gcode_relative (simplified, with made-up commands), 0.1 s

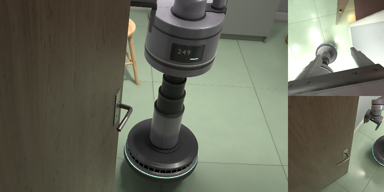R 339 -251 1206, 0 -2 -100, 1 -100 2, 87. Camera 1742 -392 2043, -76 11 -64, 6 99 10

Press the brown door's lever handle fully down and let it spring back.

G91 G1 X4.2 Y1.5 Z-3.7 A-2.1 B0.3 C0.3 S46.9
